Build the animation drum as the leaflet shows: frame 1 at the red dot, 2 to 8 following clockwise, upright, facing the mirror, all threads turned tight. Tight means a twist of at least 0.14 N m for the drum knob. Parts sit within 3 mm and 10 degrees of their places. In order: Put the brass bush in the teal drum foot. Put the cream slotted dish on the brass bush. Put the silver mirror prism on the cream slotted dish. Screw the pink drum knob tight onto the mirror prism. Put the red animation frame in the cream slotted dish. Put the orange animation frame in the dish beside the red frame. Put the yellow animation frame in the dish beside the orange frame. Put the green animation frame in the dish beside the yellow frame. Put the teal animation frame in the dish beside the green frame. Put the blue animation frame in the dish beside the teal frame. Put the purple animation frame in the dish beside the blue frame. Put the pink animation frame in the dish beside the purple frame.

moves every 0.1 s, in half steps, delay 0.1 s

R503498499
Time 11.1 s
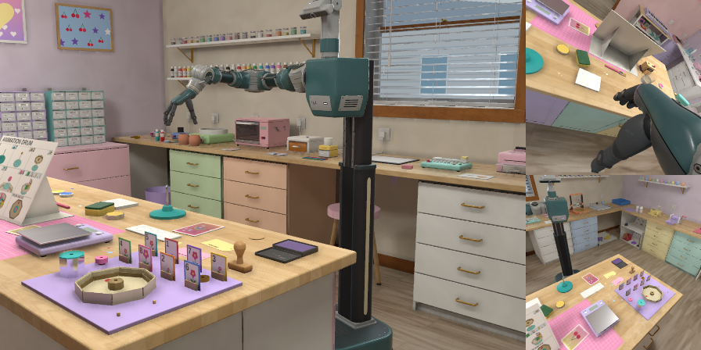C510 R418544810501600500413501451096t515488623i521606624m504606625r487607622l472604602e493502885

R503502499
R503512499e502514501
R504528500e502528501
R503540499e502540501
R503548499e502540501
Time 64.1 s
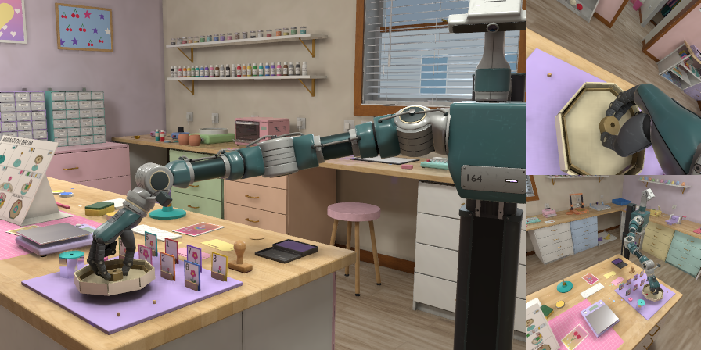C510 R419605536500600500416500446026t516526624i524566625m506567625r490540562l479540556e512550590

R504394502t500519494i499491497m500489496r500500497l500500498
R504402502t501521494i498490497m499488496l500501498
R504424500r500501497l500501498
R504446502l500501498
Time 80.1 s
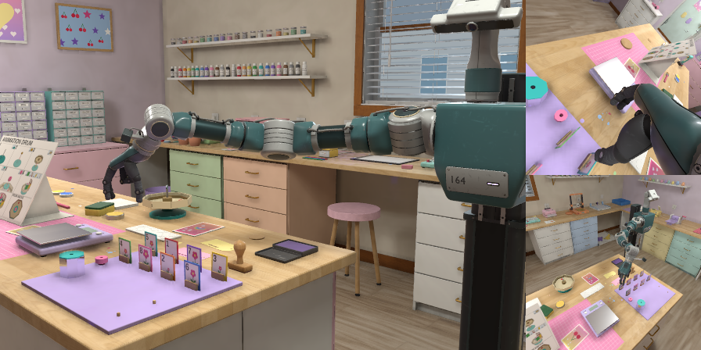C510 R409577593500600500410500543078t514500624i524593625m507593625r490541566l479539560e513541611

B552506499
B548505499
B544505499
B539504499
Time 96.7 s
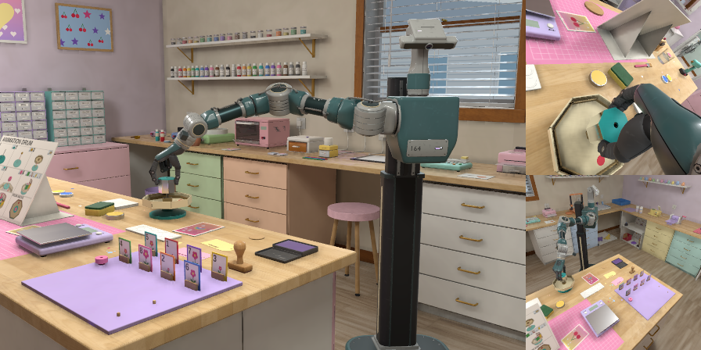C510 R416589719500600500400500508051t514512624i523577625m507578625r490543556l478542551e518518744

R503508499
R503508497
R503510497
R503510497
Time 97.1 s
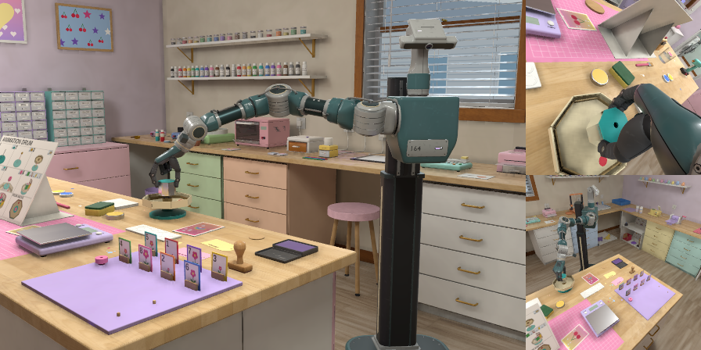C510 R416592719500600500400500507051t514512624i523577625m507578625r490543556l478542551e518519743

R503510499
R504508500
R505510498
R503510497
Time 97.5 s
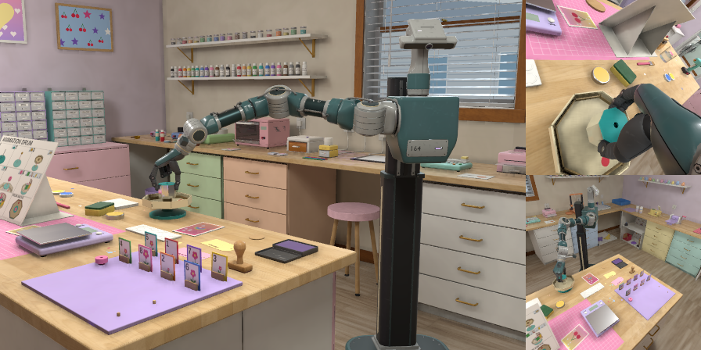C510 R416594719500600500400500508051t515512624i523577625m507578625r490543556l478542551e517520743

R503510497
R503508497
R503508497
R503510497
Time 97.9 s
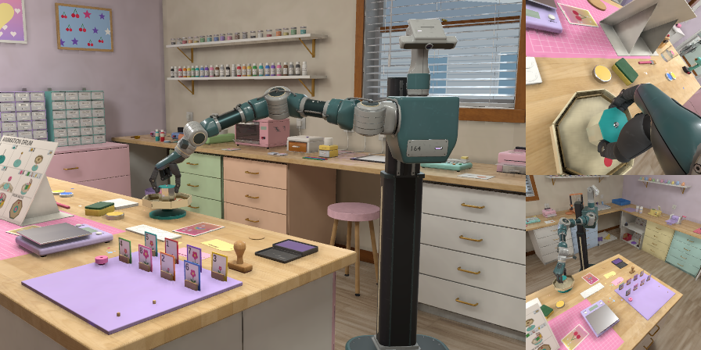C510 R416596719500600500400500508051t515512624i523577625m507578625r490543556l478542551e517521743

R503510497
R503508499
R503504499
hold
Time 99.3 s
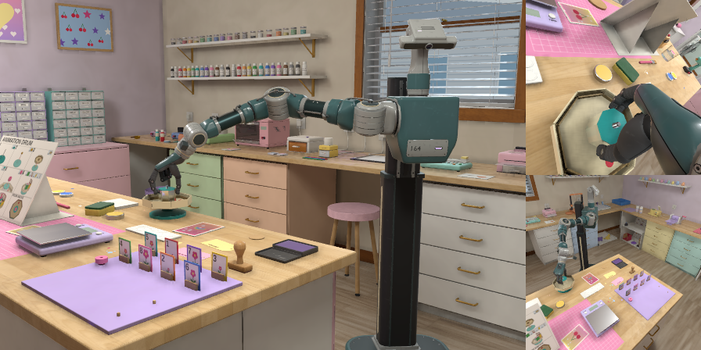C510 R416597719500600500400500508061t515507624i523582625m507583626r490542556l478541551e517522742

R503424493i501502500r500499504
R499418469500498500500l500500503
R495426438500496500500r500500502l500500502
R491454405500494500500r500500502l500500502
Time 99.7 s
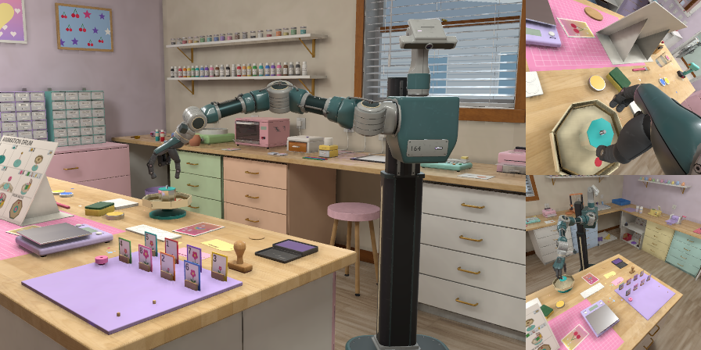C510 R416583717500600500400500507067t515506624i524587625m507587626r490541562l479539557e518516743

R489482385500492500500r500500502l501499502
R489498376500492500500r500500502
R490498379500492500500
R492498388500492500500
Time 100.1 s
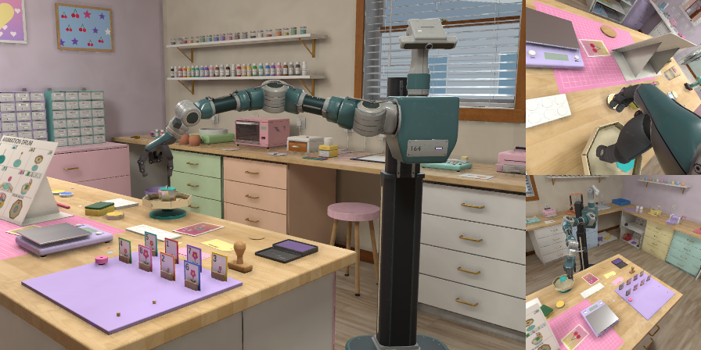C510 R413577692500600500400500501067t515506624i524587625m507587626r490541565l479539559e513515732

R493498400501494503500
R494500422501496503500
R497500446500496500500
R502498472
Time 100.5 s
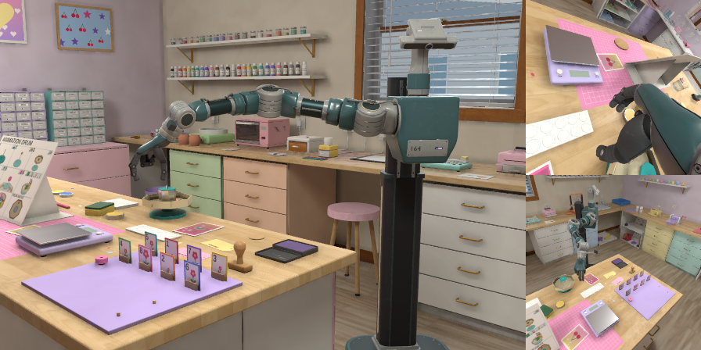C510 R411577673500600500400500497067t515506624i524587625m507587626r490541565l479539559e508519719

R504498491
R504498502
hold
hold
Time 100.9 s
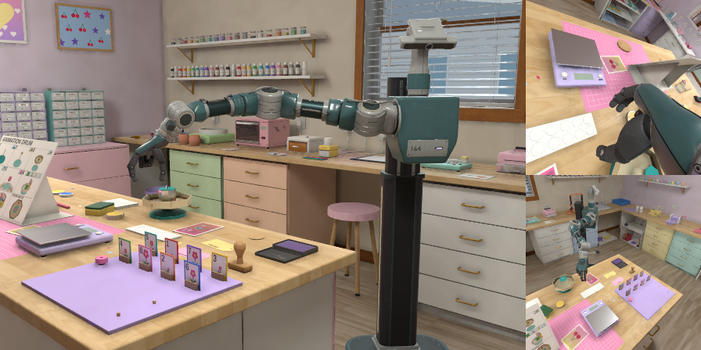C510 R411577671500600500400500496067t515506624i524587625m507587626r490541565l479539559e507520716

B499497504
B497491512
B493484521
B491477529
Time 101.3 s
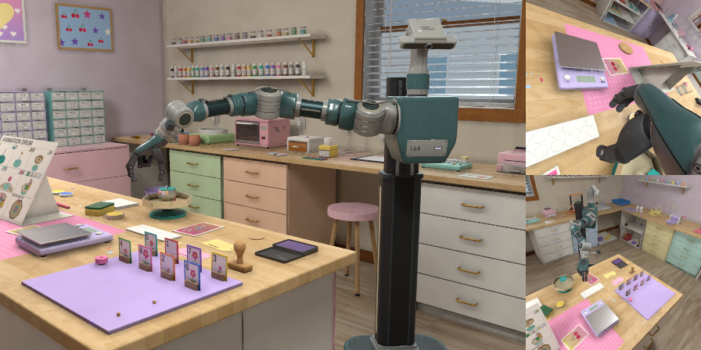C510 R410577667500600500400500494067t515506624i524587625m507587626r490541565l479539559e506520715

B488471537
B487465543
B485461549
B485458553
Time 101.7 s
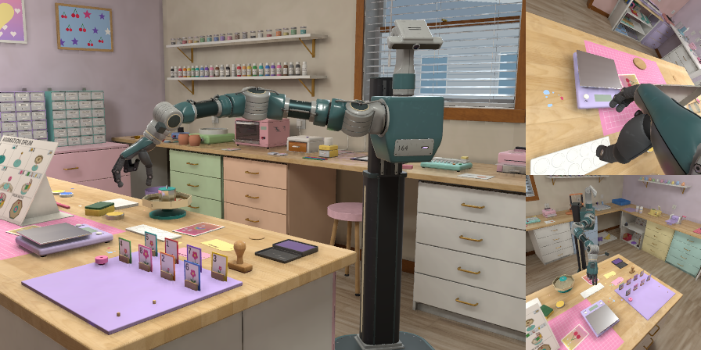C510 R405578651500600500401500485067t515506624i524587625m507587626r490541565l479539559e495520706

B484457556
B483456557
B483455557
B484456556
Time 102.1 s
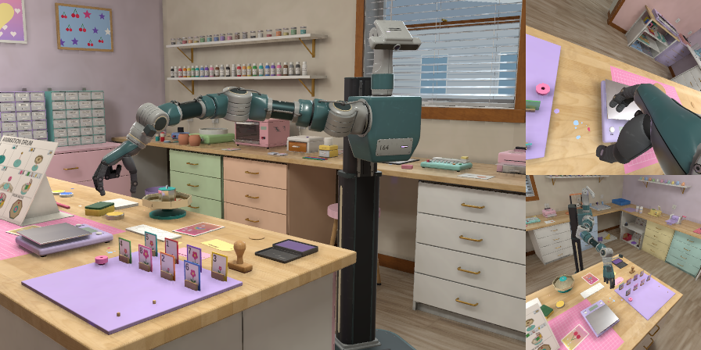C510 R400578617500600500405500468067t515506624i524587625m507587626r490541565l479539559e481520690

B485458553
B486462549
B487466543
B488471537
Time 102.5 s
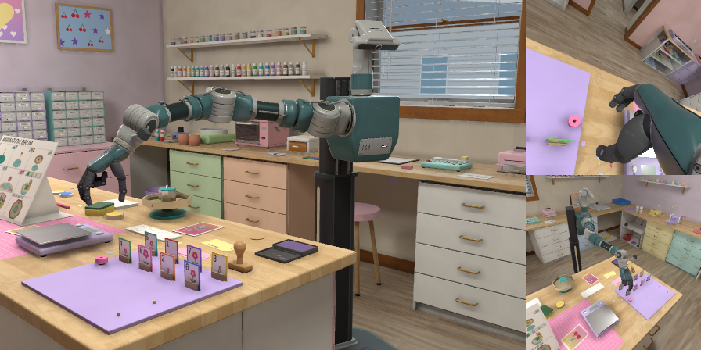C510 R400578589500600500411500454067t515506624i524587625m507587626r490541565l479539559e469520673

B490477529
B493483522
B496490513
hold
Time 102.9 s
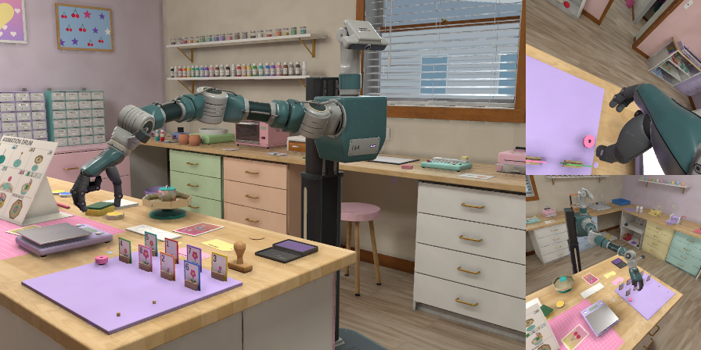C510 R401578574500600500415500447067t515506624i524587625m507587626r490541565l479539559e463520662

hold
hold
hold
hold
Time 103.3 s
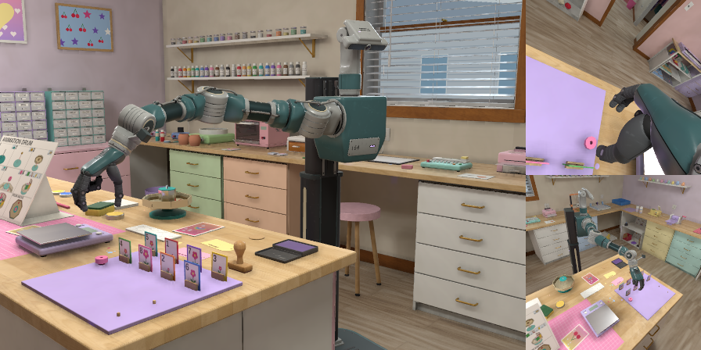C510 R402577574500600500415500447067t515506624i524587625m507587626r490541565l479539559e463520661

hold
hold
hold
R499496511510500507500t500504500i500496500m500496500
R494500522520500514500t500505500i500495500m500495500
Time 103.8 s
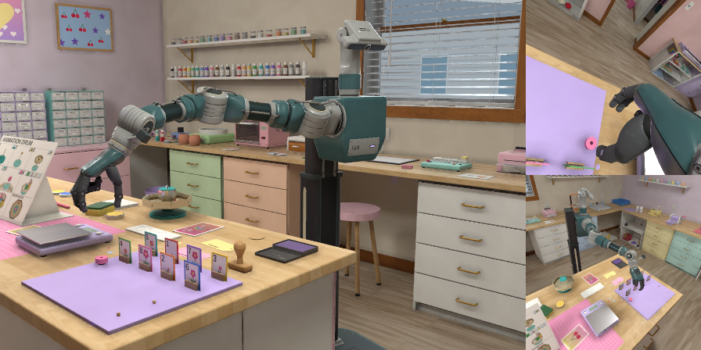C510 R402578574500600500415500447067t515506624i524587625m507587626r490541565l479539559e463520661

R494514528529498518500t500505500i500495500m500495500
R494532528530498521500t500505500i500496500m500496500
R495568520522500515500t501505500m500497499
R499594513t500501500m500498500
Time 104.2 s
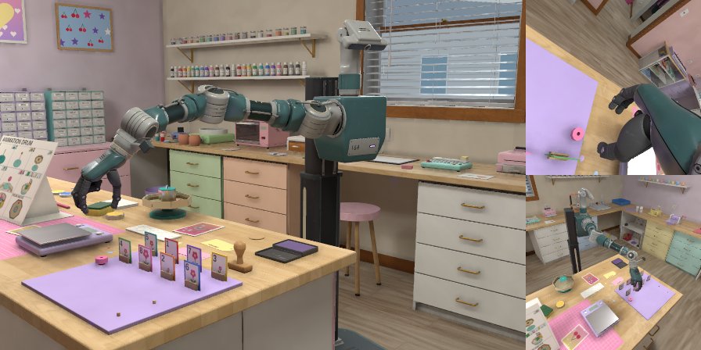C510 R399580579489598518416500446056t515511624i524582625m507582626r490541565l479539559e464519658

R502590505t500504500i500497500m500497499
R503562503t500499500i499500500m499500500
R504530502i500501500
R503508503t500499500i500501500m500501500
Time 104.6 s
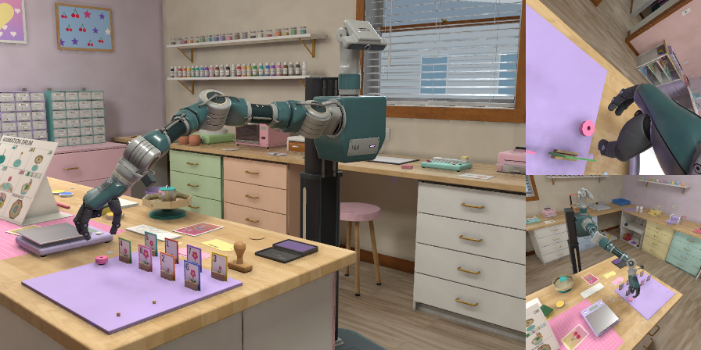C510 R399598580486597522416500446050t515515624i524579625m506579625r490541565l479539559e465524654

hold
hold
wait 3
R505500504
hold
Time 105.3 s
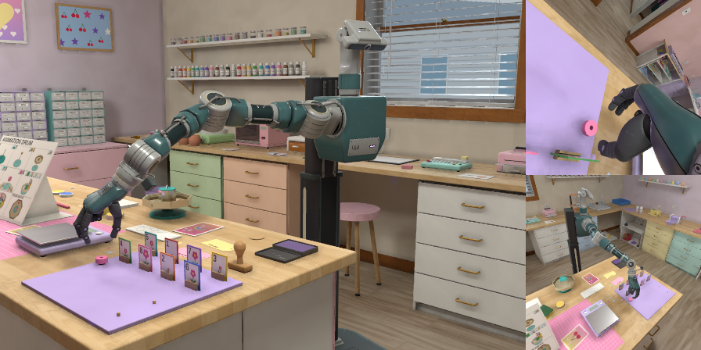C510 R399599581486597522416500446052t515513624i524580625m506580625r490541565l479539559e465524654

hold
hold
R499512506487512494500
R497526507477522487500
R497542507479522488500
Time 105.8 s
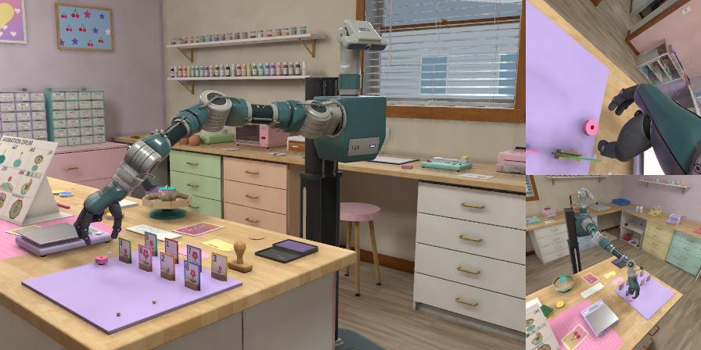C510 R399599581486597521415500447052t515513624i524580625m506580625r490541565l479539559e465524654

R500552504486512491500
R503554503495506497500
R503544503
R505526503
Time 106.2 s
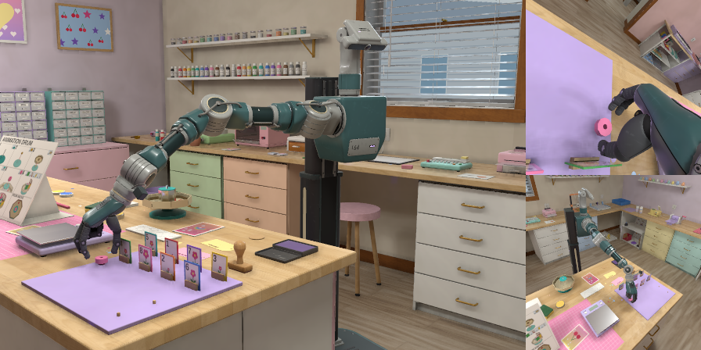C510 R398610581496599509409500458052t515513624i524580625m506580625r490541565l479539559e466527651

hold
hold
hold
hold
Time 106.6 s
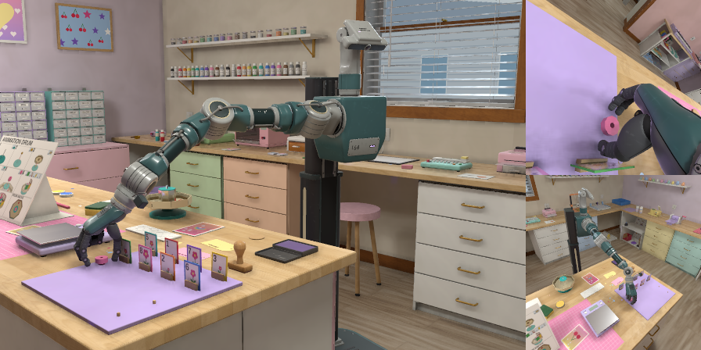C510 R398614581496599510409500459052t515513624i524580625m506580625r490541565l479539559e467529649

hold
R505498504
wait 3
Rt500505500i500495500m500495500
R505498503
Rt500505500i500495500
Rt500504500i500495500m500496500
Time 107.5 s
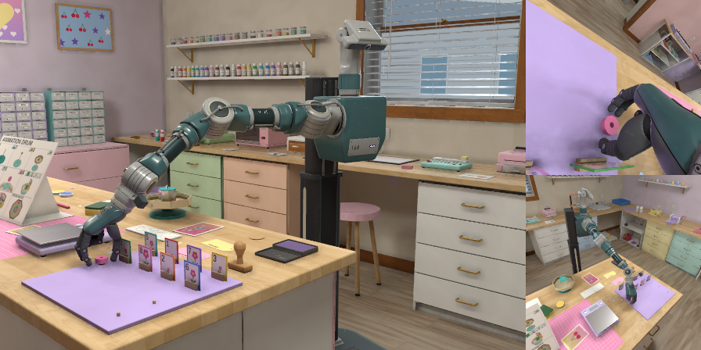C510 R398614581496599510409500459044t515517624i524576625m506576625r490541565l479539559e467529650

Rt500504500i500495500m500496500
R505498504t500504500i500495500m500496500
Rt500504500i500495500m500496500
Rt500504500i500495500m500496500
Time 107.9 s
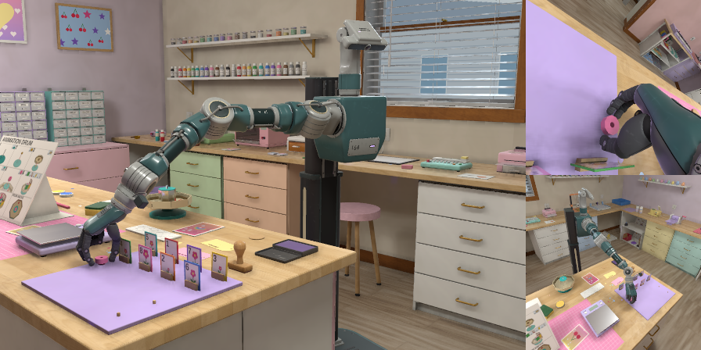C510 R398614581496599510409500459036t515521624i524571625m506572625r490541565l479539559e467529650

Rt500504500i500495500m500496500
Rt500504500i500495500m500496500
Rt500505500i500495500m500496500
Rt500499500i500499500m500496501
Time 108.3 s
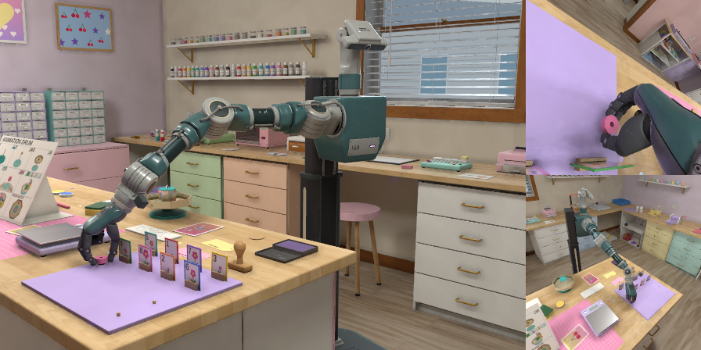C510 R398614581495599510409500459027t515525625i524566626m506566625r490541565l479539559e467529650

Rm500496500
R505500503t500505499i499496499m500499500
Rt501512498i499494499m500499499r500500499l500500499
Rt501515497i499493498m500498498r500500497l501500497
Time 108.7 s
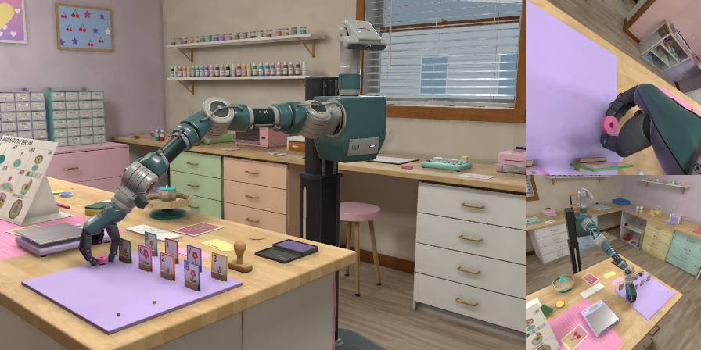C510 R398614581495599510409500459026t515524625i524565626m506564626r490541565l479539559e467529650

Rt501514497i499492498m500496498
Rt502514497i499491498m500495498r500500497
Rt502515496m500494498r500500497l501500497
hold
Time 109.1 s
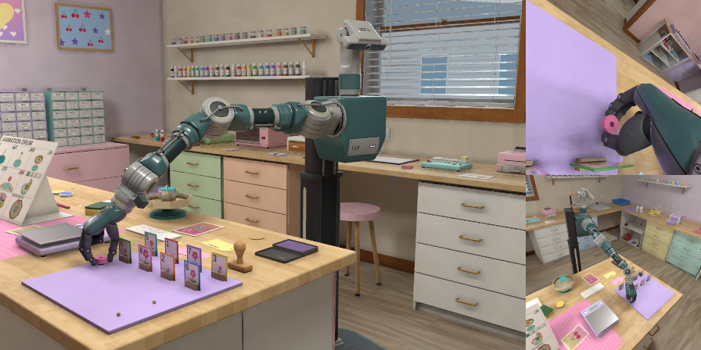C510 R398614581495599510409500459024t514527625i524565626m506565625r490540562l479539557e467529650

Ri499491497r500500497
Rr500501497l500500498
Rm499494498
hold
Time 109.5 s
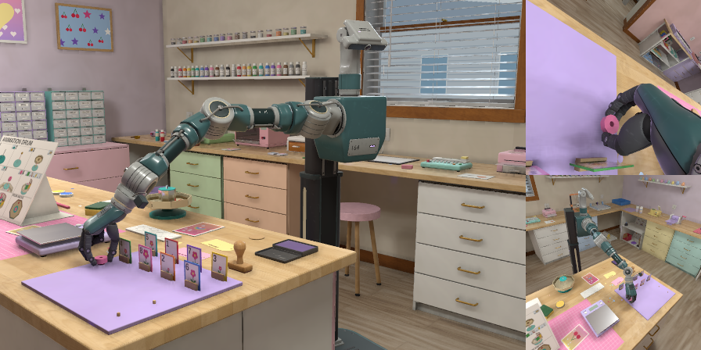C510 R398614582495599510409500459023t514527624i524565626m507564625r490541559l479539553e467529650

R505498503r500501498l500501499
R505494503
R505480503
R503456503
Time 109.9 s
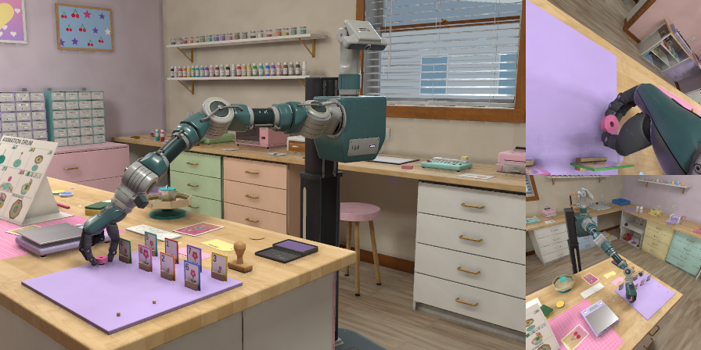C510 R398614581496599510409500459023t514527624i524565626m506564625r490542557l479540552e467529650

R505426504r499501499l500501499
R505398504
R517382501500498500500
R538382500500494500500
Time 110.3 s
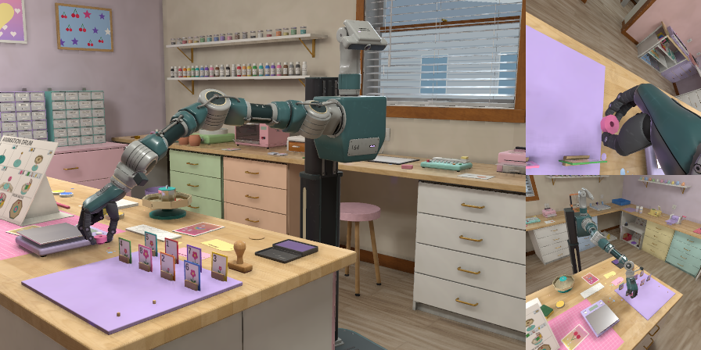C510 R398597581495599510409500459023t514527624i524565626m506564625r490542556l478541551e464523655

R573408494498486499500
R607450488500478500500
R630484485500472500500
R640500483501472498500
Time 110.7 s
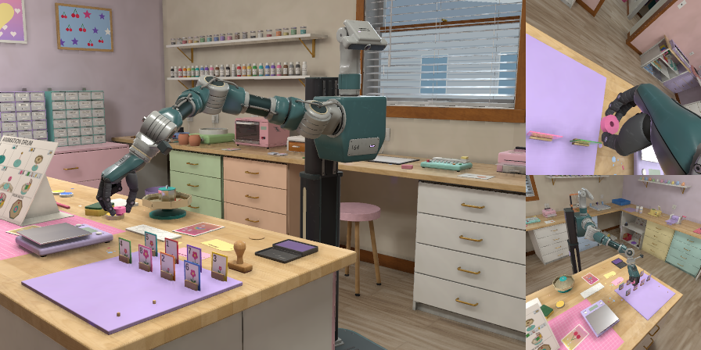C510 R415582580494599509414499448023t514527624i524565626m506564625r490543556l478541551e463512666

R635502485501474498500
R628502484501476498500
R609500489501478498500
R581502491501484498500
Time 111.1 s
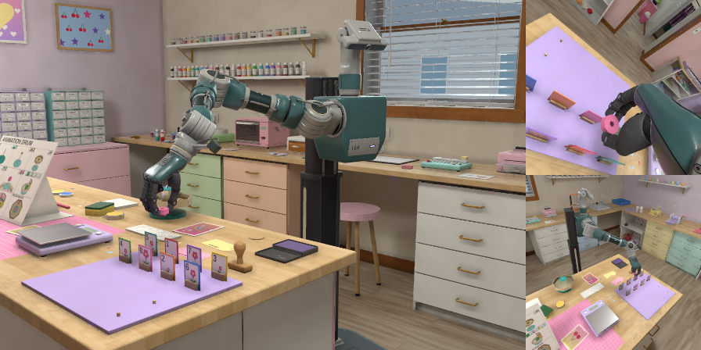C510 R442581576492599508425499434023t514527624i524565626m506564625r490543556l478541551e463507670

R550502497501490498500
hold
R506498501t503515496i498490498l500501500
R502498501498500499500
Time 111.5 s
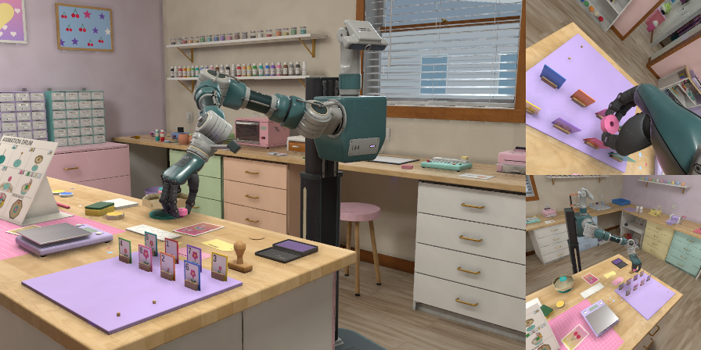C510 R450582575492599508429500429023t514527624i524565626m506564625r490543556l478541551e463507670

hold
hold
B501501498
B502502492
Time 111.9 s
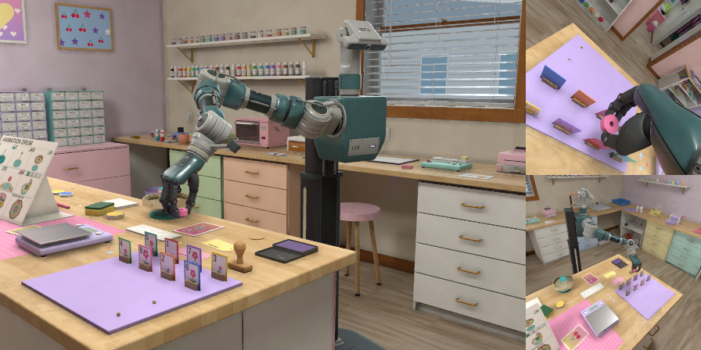C510 R450582575493599507429500429023t515527624i524565626m506564625r490543556l478542551e463507670

B505504482
B507507471
B510509462
B512511454
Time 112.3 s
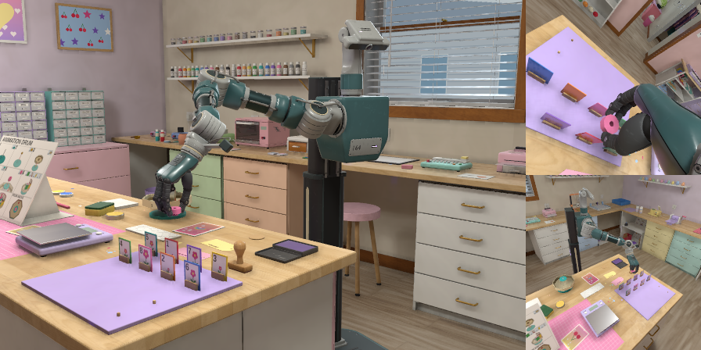C510 R444582582493599508425500433023t515527624i524565626m506564625r490543556l478542551e463507674

B515512446
B516514438
B518515432
B520517426
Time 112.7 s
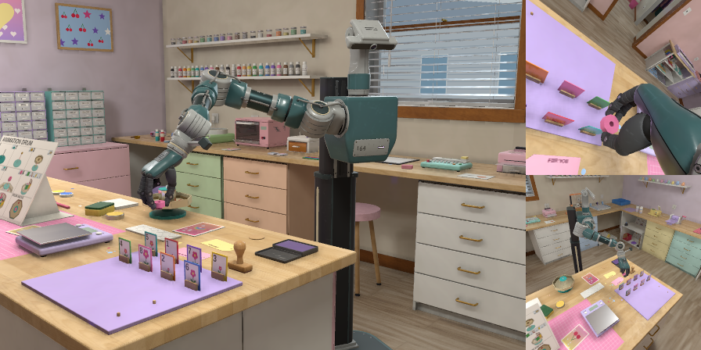C510 R431582601494599509416500446023t515527624i524565626m506564625r490543556l478542551e464507688

B521517421
B522518418
B522518416
B523519415
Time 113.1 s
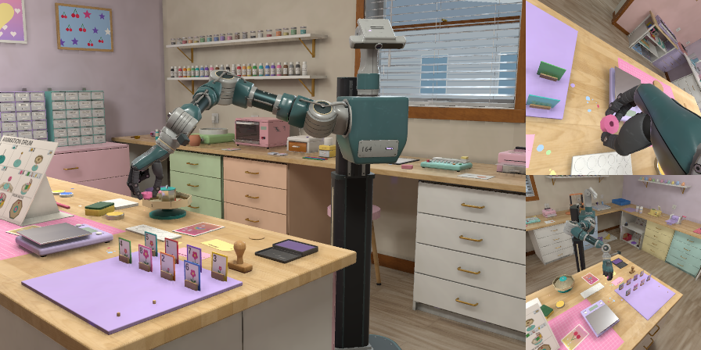C510 R417582632497599510406500467023t515527624i524565626m506564625r490543556l478542551e469507709

B523519414
B523519415
B522518418
B521517422
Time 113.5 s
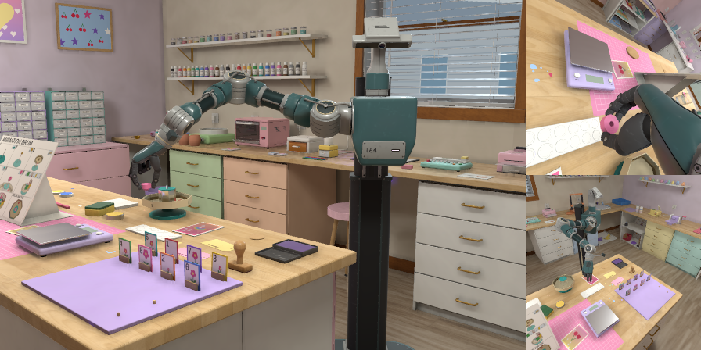C510 R411582667499599510400500491023t515527624i524565626m506564625r490543556l478542551e479507729

B520516426
B519515431
Rt501515496i498489497m500495498 B517514437
B514513445
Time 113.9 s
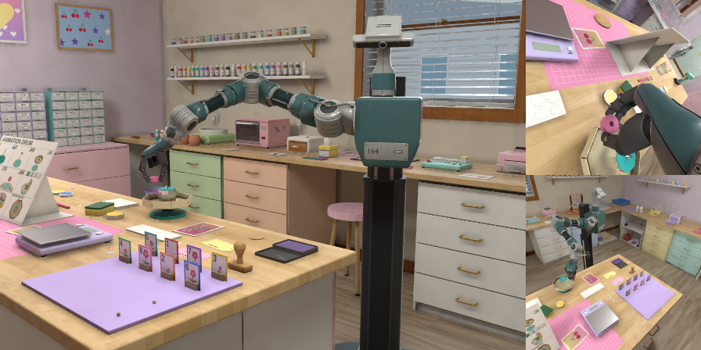C510 R411582695501599510400500510023t515527624i524565626m506564625r490543556l478542551e493507744

B512511453
B510509462
B508506471
B505504481
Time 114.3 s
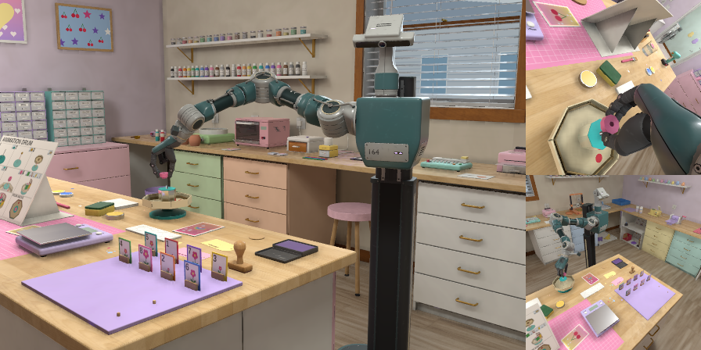C510 R416582716502599510403500525023t515527624i524565626m506564625r490543556l478542551e503507753

B502502491
hold
hold
hold
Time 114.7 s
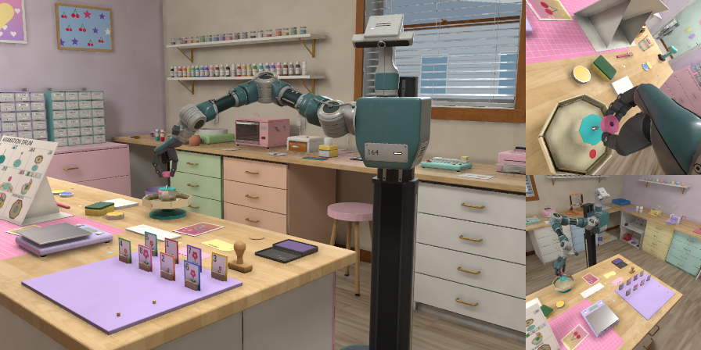C510 R417582720503599510404500527023t515527624i524565626m506564625r490543556l478542551e506507755

R503510495
R502522492
R502518492
hold
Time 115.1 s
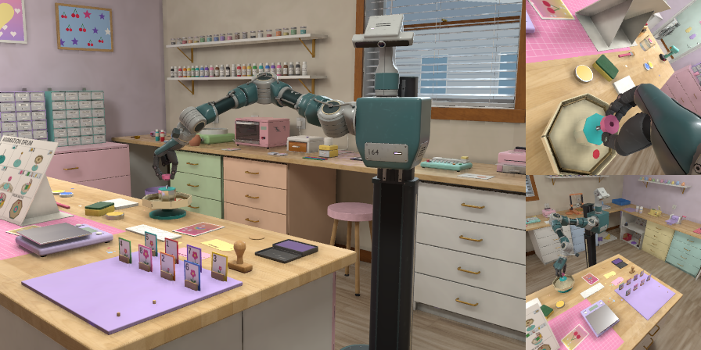C510 R417585719503599510404500527023t515527624i524565626m506564625r490543556l478542551e505508754

R503500499
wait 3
R500498500
R499498502
hold
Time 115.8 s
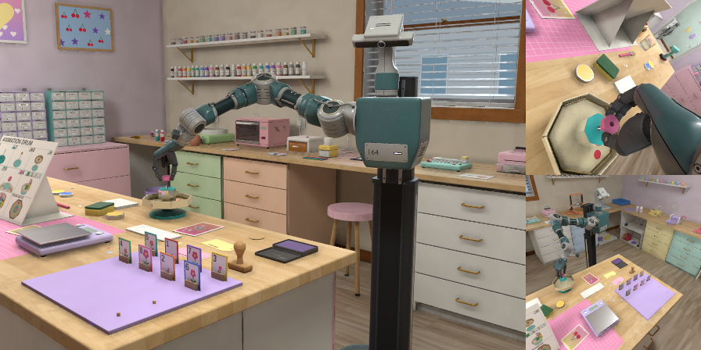C510 R417585719503599510404500527023t515527624i524565626m506564625r490543556l478542551e504508754

hold
hold
R503502499
R504504500
R505508503497500501500
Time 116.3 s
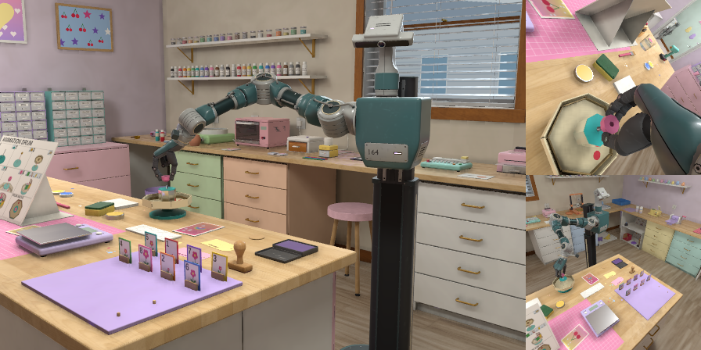C510 R416585719503599510404500527023t515527624i524565626m506564625r490543556l478542551e504508754

R505508503
R504510502
R503510499
R503510499
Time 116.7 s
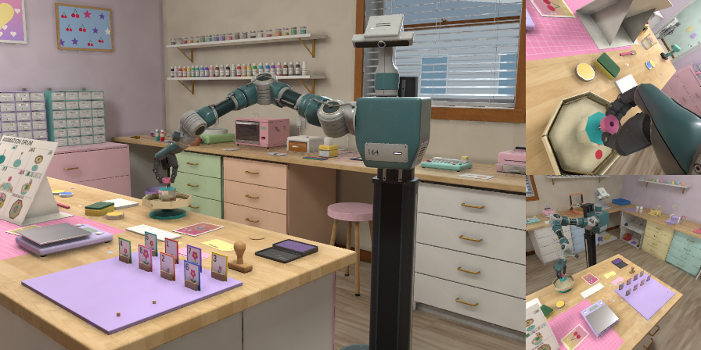C510 R417587720502600509404500527023t515527624i524565626m506564625r490543556l478542551e505508754

R503510499
R503510499
R503510499
R503508499
